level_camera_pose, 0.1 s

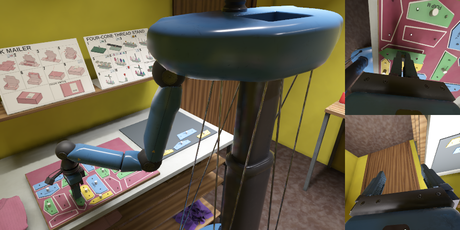R 455 674 1395, -29 82 49, -86 0 -52, 94. L -415 786 798, 0 100 0, -63 -1 77, 11. Base. Camera 846, -1 46 89, 100 2 0
R614668599471582549414500448094 L396697449500600500437499577011 B500500500

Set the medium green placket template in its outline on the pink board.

L396698449500600500437499578000
